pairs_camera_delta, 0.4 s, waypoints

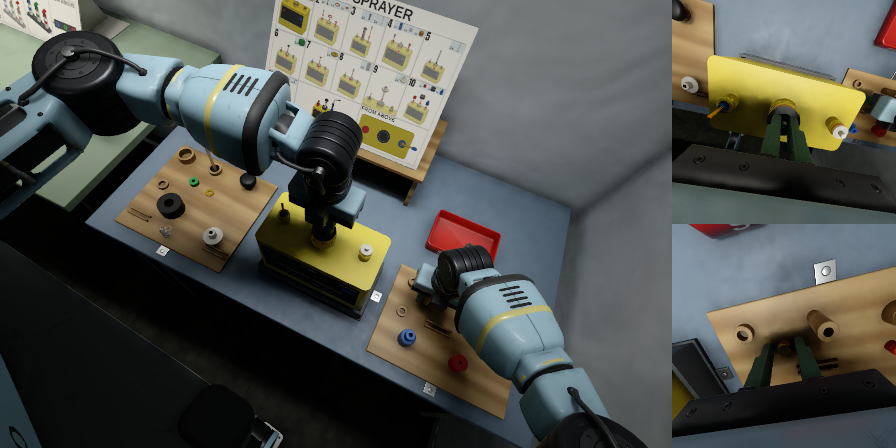R 207 172 777, -6 47 88, 90 40 -15, 31. L -21 4 624, -6 47 88, 90 40 -15, 11. Base. Camera 769, 6 -47 -88

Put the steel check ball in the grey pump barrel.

R: position x=+0 y=+0 z=+0 grip=-15 | L: position x=+0 y=+0 z=+0 grip=+10 | base forward=+0 left=+0 turn_left=+0.0
